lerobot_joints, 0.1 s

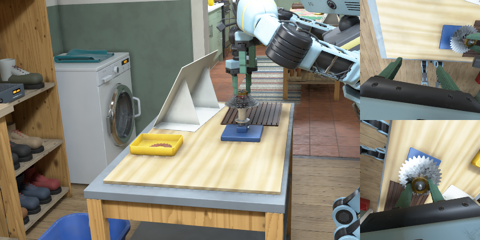R joints 139 14 -100 89 -71 85 127, 501 -16 193, -1 1 -100, 81 58 -1, 42. L joints 146 42 -85 104 116 -107 57, 450 199 329, -1 0 -100, -17 -99 0, 89. Torso joints 365. Base. Camera 250 1713 640, 27 -91 -30, -96 -26 -5
{"right_j1.pos": 139.1, "right_j2.pos": 13.6, "right_j3.pos": -100.4, "right_j4.pos": 88.9, "right_j5.pos": -70.7, "right_j6.pos": 84.8, "right_j7.pos": 127.1, "right_grip.pos": 38, "left_j1.pos": 146.3, "left_j2.pos": 42.3, "left_j3.pos": -84.8, "left_j4.pos": 103.6, "left_j5.pos": 115.6, "left_j6.pos": -106.9, "left_j7.pos": 56.6, "left_grip.pos": 81, "t1.pos": 364.9, "forward.pos": 0.0, "left.pos": 0.0, "turn_left.pos": 0.0}

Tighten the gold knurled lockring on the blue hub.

{"right_j1.pos": 139.4, "right_j2.pos": 13.4, "right_j3.pos": -100.9, "right_j4.pos": 88.6, "right_j5.pos": -70.2, "right_j6.pos": 84.4, "right_j7.pos": 134.1, "right_grip.pos": 29, "left_j1.pos": 146.2, "left_j2.pos": 42.3, "left_j3.pos": -84.8, "left_j4.pos": 103.6, "left_j5.pos": 115.6, "left_j6.pos": -106.9, "left_j7.pos": 56.5, "left_grip.pos": 81, "t1.pos": 365.0, "forward.pos": 0.1, "left.pos": 0.1, "turn_left.pos": 0.0}
